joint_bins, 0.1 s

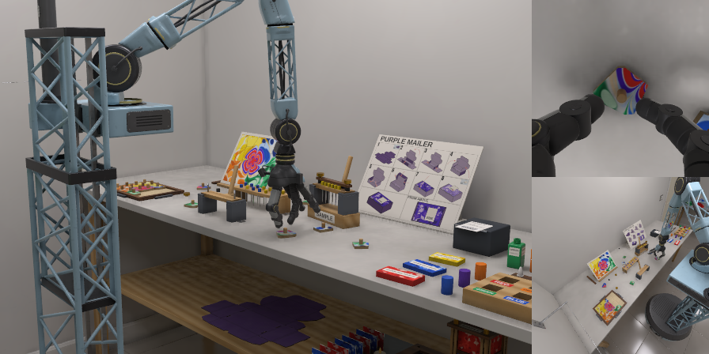R joints 32 53 1 124 -5 3 -36, 481 -255 54, 0 0 -100, 98 18 0, 31, tips 0 -29 176, 30 121 160, 0 26 178, -30 125 157. Torso joints 681. Camera -823 -1824 583, 61 77 -19, 79 -62 0

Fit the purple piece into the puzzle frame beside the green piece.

128 129 128 127 128 128 128 50 128 129 128 128 128 128 128 126 128 128 128 128 128
